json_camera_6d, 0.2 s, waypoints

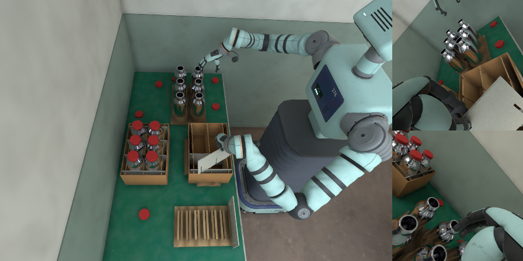R 66 -300 1118, -6 54 84, -100 -1 -6, 60, tips 13 3 105, 20 75 105, 5 76 105. L 105 72 937, -5 54 84, 54 72 -43, 0, tips 12 -32 105, 20 -44 106, 5 -44 106. Base. Camera 1086, 6 -54 -84
{"right": {"position": [0.066, -0.300, 1.118], "rotation": [0.023, 0.844, -0.535, -0.998, -0.013, -0.063], "gripper": 0.060, "thumb": [0.013, 0.003, 0.105], "index": [0.020, 0.075, 0.105], "middle": [0.005, 0.076, 0.105]}, "left": {"position": [0.105, 0.072, 0.937], "rotation": [0.841, -0.429, 0.330, 0.539, 0.724, -0.431], "gripper": 0.000, "thumb": [0.012, -0.032, 0.105], "index": [0.020, -0.044, 0.106], "middle": [0.005, -0.044, 0.106]}, "base": [0.000, 0.000, 0.000]}

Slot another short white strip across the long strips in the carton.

{"right": {"position": [0.066, -0.300, 1.118], "rotation": [0.023, 0.844, -0.536, -0.998, -0.013, -0.063], "gripper": 0.060, "thumb": [0.013, 0.004, 0.105], "index": [0.020, 0.075, 0.105], "middle": [0.005, 0.076, 0.105]}, "left": {"position": [0.097, 0.017, 0.973], "rotation": [0.959, -0.205, 0.194, 0.276, 0.819, -0.503], "gripper": 0.000, "thumb": [0.014, -0.039, 0.102], "index": [0.019, -0.040, 0.104], "middle": [0.005, -0.040, 0.104]}, "base": [-0.001, -0.001, 0.001]}
